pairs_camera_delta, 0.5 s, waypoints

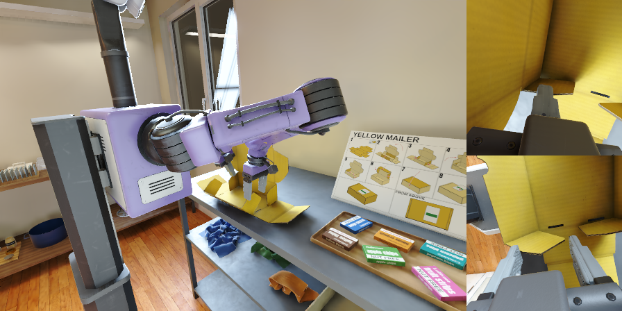R 82 139 850, -2 93 37, 74 -24 63, 70. L -4 86 1094, 42 82 40, -66 57 -48, 0. Base. Camera 469, -8 -96 -27

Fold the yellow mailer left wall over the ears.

R: position x=+41 y=-6 z=+41 rotation rx=+0.0 ry=+0.0 rz=-0.1 grip=-2 | L: position x=+0 y=+9 z=+3 rotation rx=-0.4 ry=-0.2 rz=+0.8 | base forward=+0 left=+0 turn_left=+0.0
